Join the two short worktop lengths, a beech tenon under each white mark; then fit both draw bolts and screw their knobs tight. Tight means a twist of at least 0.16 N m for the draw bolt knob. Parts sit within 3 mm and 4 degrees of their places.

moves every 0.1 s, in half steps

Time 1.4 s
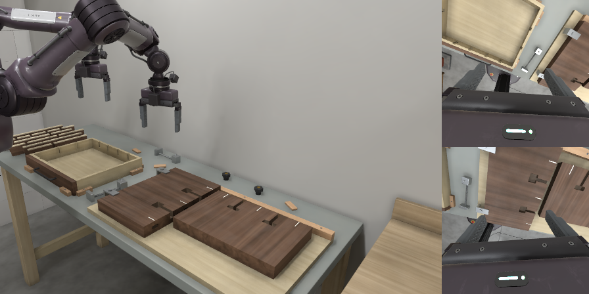C521 R452590522500600500594500466110e433504451 L382579573500600500594500466110e311507544

R496498499 L496498499
B500498499
B501494498
B503489495
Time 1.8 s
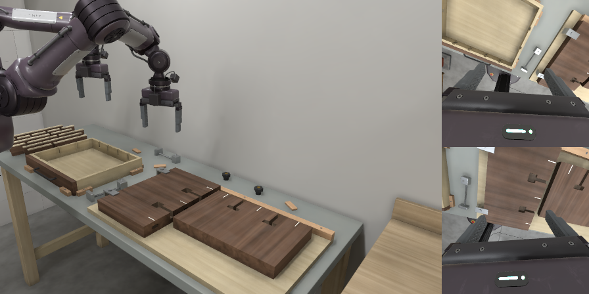C521 R453590522500600500594500466110e434504450 L383579573500600500594500465110e312507544

L500500496 B504483492
B505476490
B507471488
B508466486
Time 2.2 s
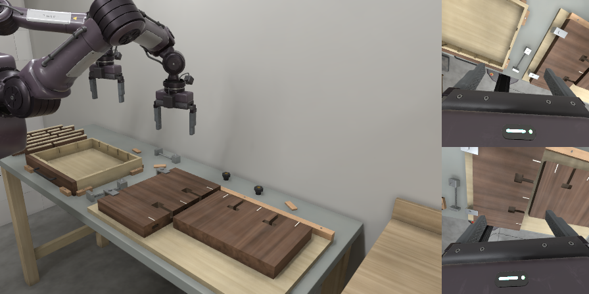C521 R467590515500600500593500462110e443504446 L399579569500600500593500462110e325507542

B508462484
B509458483
B510455481
B510451479
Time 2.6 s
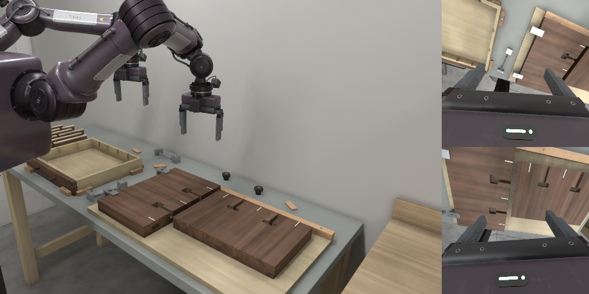C521 R489590504500600500590500457110e460504436 L424579562500600500590500457110e347507539

B511449478
B512446477
B512445477
B511444477
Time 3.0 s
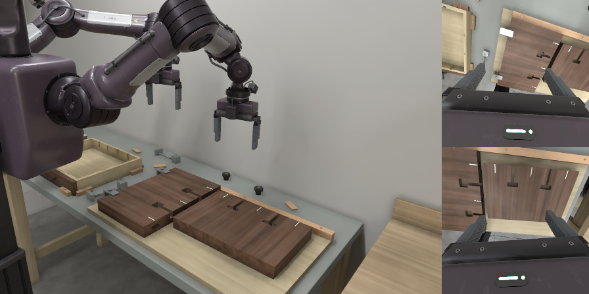C521 R516591488500600500587500451110e482504423 L455579550500600500587500451110e376507533

B511445477
B512445477
B512446477
B511448478
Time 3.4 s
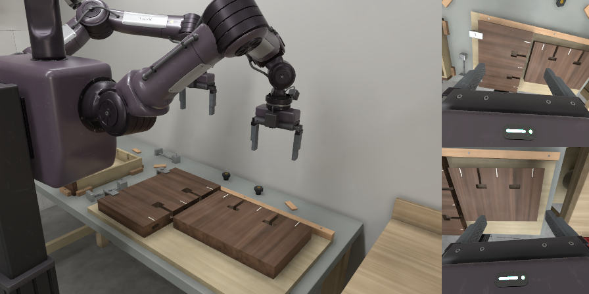C521 R541590470500600500584500445110e503504407 L485579536500600500583500445110e405507525

B510451479
B510454480
B510457482
B509460483
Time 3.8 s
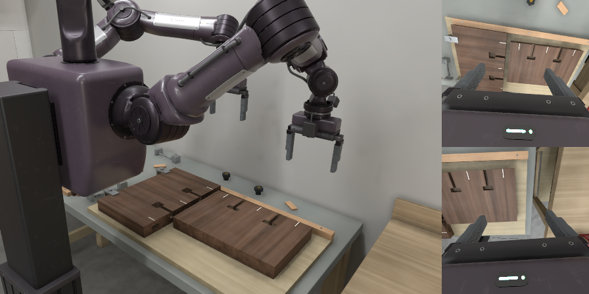C521 R561590454500600500580500440110e520504392 L509579523500600500580500440110e429507517

B508465485
B506470487
B505475490
B504480492
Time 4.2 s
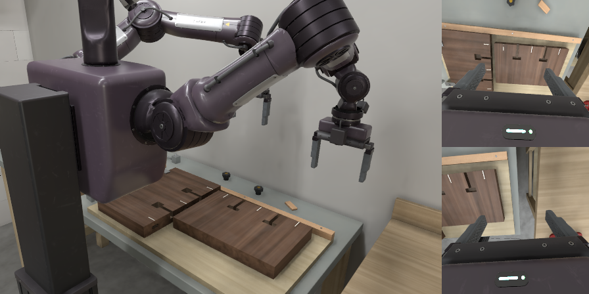C521 R574591443499600500578500437110e531504382 L524579514500600500578500437110e445506510

R494496500 B504486494
B502492496
hold
hold
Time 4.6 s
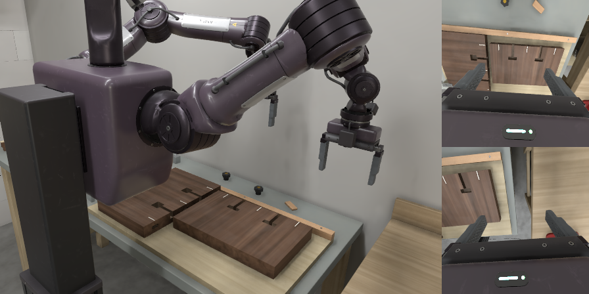C521 R577590440500600500577500437110e534504379 L527579512500600500577500436110e450506508

hold
hold
hold
L497508497500520500460
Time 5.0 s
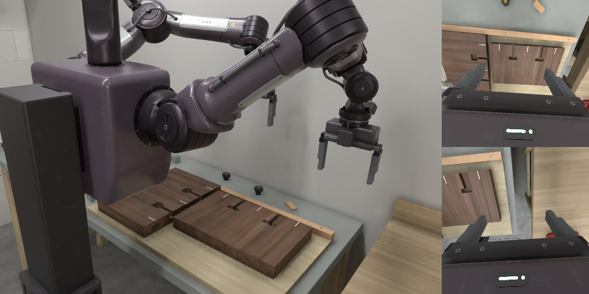C521 R576590440500600500577500437110e534504379 L527579512500600500576500435110e450507508

L495518496500544500460e496496499
L491530496500566500460e496494500
L489538496500584500500e495496502
L491542494499594497500
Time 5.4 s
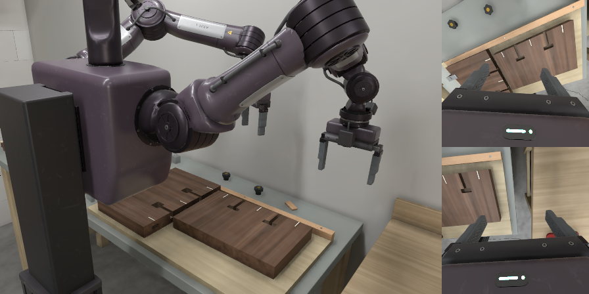C521 R576590440500600500577500437110e534504379 L526586511500600500531500405089e448505509

L492542493500596500467
L492542493500596500500
L493542491500596500500
L492542493500596500500
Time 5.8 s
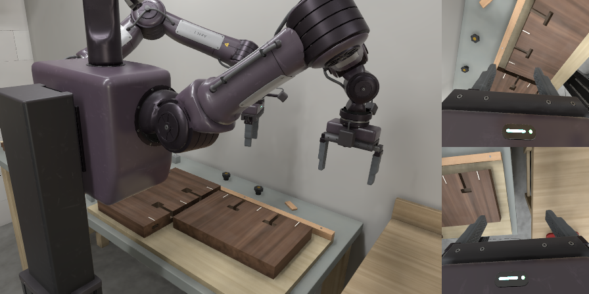C521 R576590440500600500577500437110e534504379 L525596509499600500459500409067e448505509

L491542494501596498500e510518508
L491542494499596497500e513530520
L491544494498596499500e514532519
L491542494500596500500e514528512
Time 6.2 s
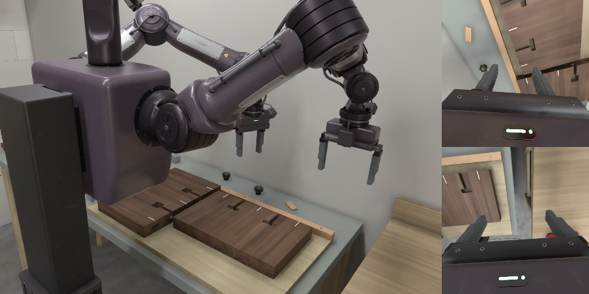C521 R576590440500600500577500437110e534504379 L524606508500600499408500460063e449509512

L492542493500598500500e515530510
L492542493500598500500e514534514
L492542493501596498500e514534514
L492542493501596498500e514534514
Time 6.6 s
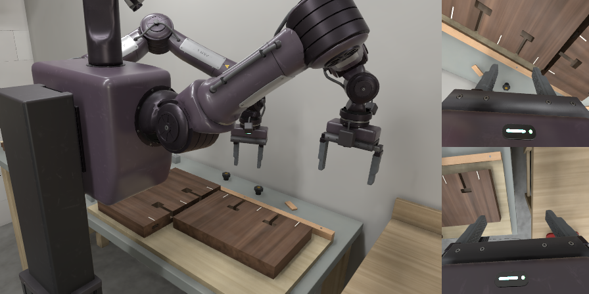C521 R576590440500600500577500437110e534504379 L523616506500600500405500532063e452515515

L491544494500598500500e515536510
L491544494500598500500e513536510
L492542493501596498500e512534507
L492542493500596500500e512538507
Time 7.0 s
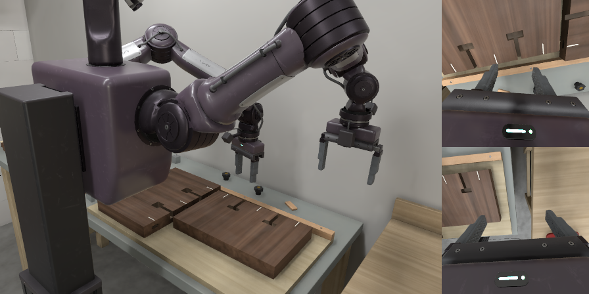C521 R576591440500600500577500437110e534504379 L522626505500600500451500587063e454522518

L492542493500598500500e512538507
L492542493500598500500e510538506
L492542493500596500500e511540504
L492540493498594499500e509536504
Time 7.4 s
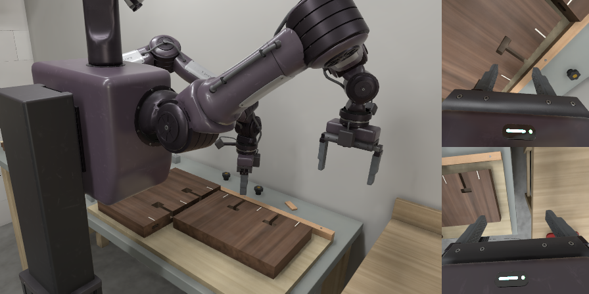C521 R576590440500600500577500437110e534504379 L521635503499600500523500597063e456530520

L493536495498586499500e507534505
L494528498501564498500e507532503
L494518498501542498500e506526502
L494506498500522500500e504516500
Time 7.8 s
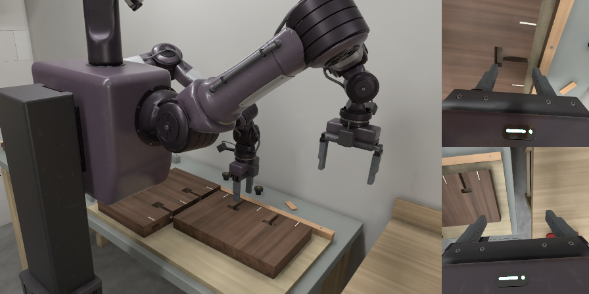C521 R576590440500600500577500437110e534504379 L521641503500600500561500579063e456536522

L496500499
hold
hold
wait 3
L494496500
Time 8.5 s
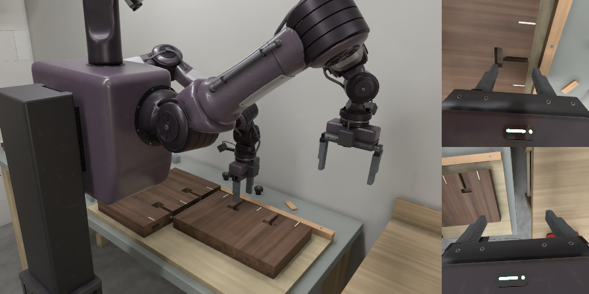C521 R576590440500600500577500437110e534504379 L521641503500600500562500578063e456536522

hold
L494498500
hold
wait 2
R497498497
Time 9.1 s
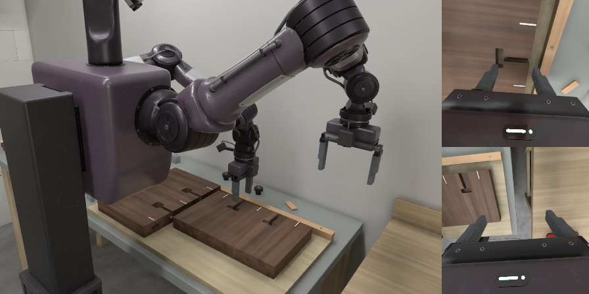C521 R576590440500600500577500437110e534504379 L520641503500600500562500578063e456536522

R496500488501502498500
R498504478499506497500
R497508469498508499500
R499512461499510497500e494508483
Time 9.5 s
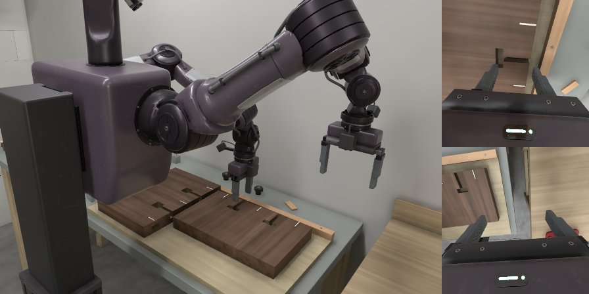C521 R576592436500600499575499434110e533505376 L520641503500600500562500578063e456536522

R496516455499512497500e490508477
R492520451498514499500
R489524448498514499500
R482532448498514499500
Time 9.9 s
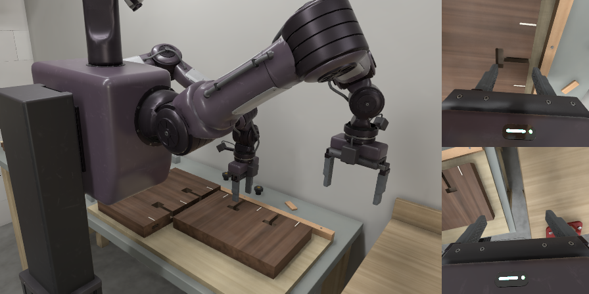C521 R576597426501600498568498427110e531508368 L520641503500600500562500578063e456536522

R477538450498512499500e493532463
R470542456497512501500e497538464
R464548462499510504500e497542464
R456552469499508504500e498546467
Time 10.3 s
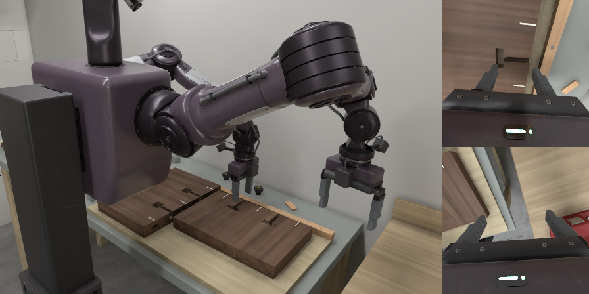C521 R570606416500600498561498421110e528516359 L520641503500600500562500578063e456536522

R451552478499506504500e501550470
R446552489500504504500e504554474
R444552499500500504500e508556480
R443550507500496504500e510558485
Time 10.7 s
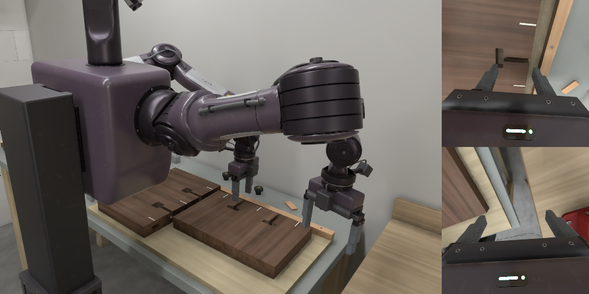C521 R561617413497600498559500419110e528527353 L520641503500600500562500578063e456536522

R442544516501494503500e511554489
R441538519501492503500e513552494
R443534524502490501500e515548500
R446530526502488501500e518546503
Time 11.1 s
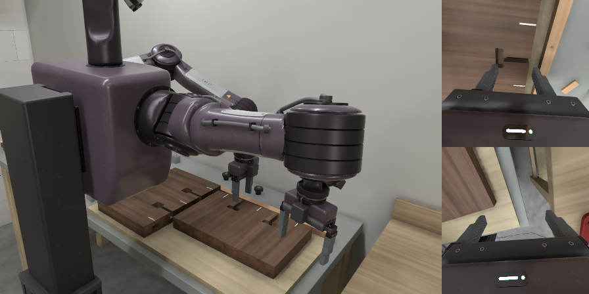C521 R547628417495600498564502423110e530538351 L520641503500600500562500578063e456536522

R449524525502488501500e517542505
R454518524501486498500e520534510
R459514522501486496500e517530511
R464510520501488496500e516522513
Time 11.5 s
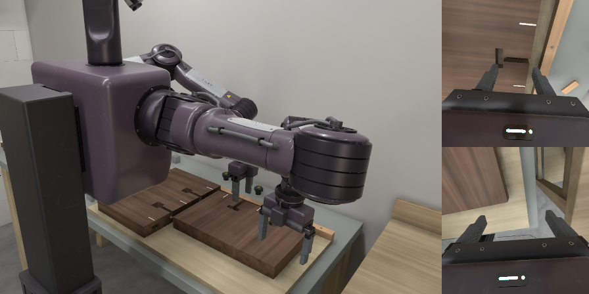C521 R538632423496600499571502430110e533546353 L520641503500600500562500578063e456536522

R467506517501488496500e516518513
R472504515501490496500e514514512
R478504513501490498500e513514510
R482502508501492498500
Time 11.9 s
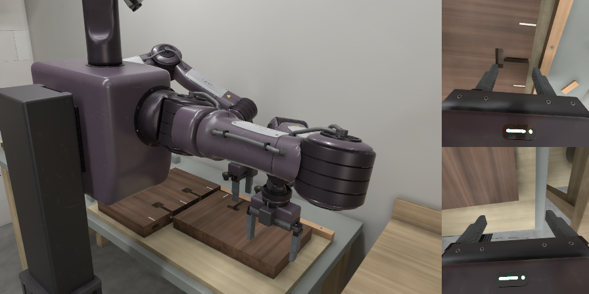C521 R532634426499600500577501436110e536549356 L520641503500600500562500578063e456536522

R487500506501494498500
R490498503
hold
hold
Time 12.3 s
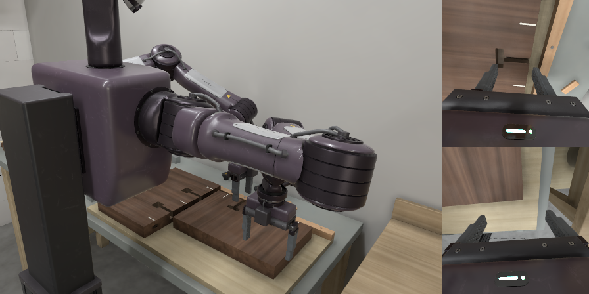C521 R530634427499600500579500438110e537549356 L520641503500600500562500578063e456536522

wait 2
R497498501501500498460
R497498501501500498460
R498498499500500500460
R498500499500500500460
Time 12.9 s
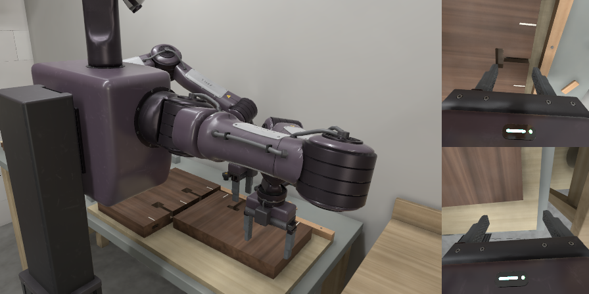C521 R530634427500600500579500438093e537549356 L520641503500600500562500578063e456537522

R498500499500500500460
R496498499500500500460
R496498500500500500460
R496498500500500500460
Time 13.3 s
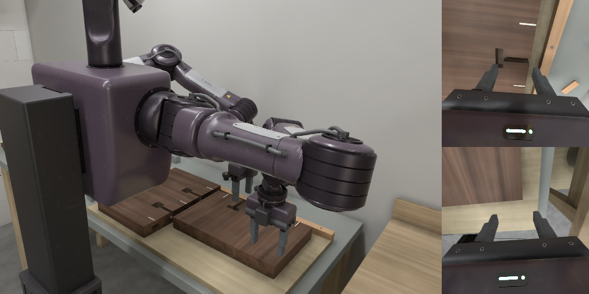C521 R530634427500600500579500438057e537549356 L520641503500600500562500578063e456537522

R498498499500500500460
R498498499500500500460
R497498501500500500470
hold
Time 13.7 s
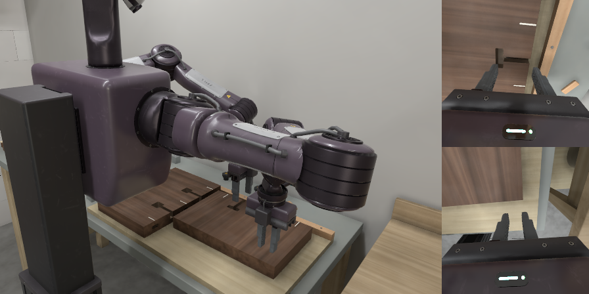C521 R530634427499600500579500438016e537549356 L520641503500600500562500578063e456537522

hold
hold
R496504500 L497502501
R493524501 L493518506
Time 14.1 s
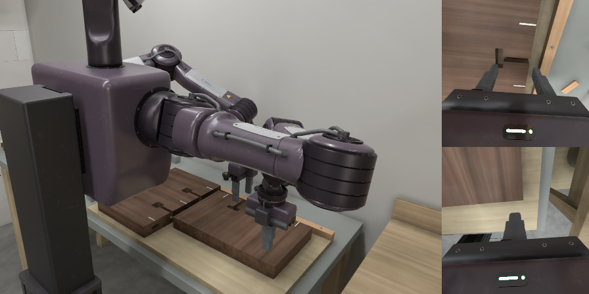C521 R530634427499600500579500438000e537549357 L520641503500600500562500578063e456537522

R490542504501500498500 L489534511
R489550506 L490536509
R491550507 L495530502
R492546503 L496528499e503532503
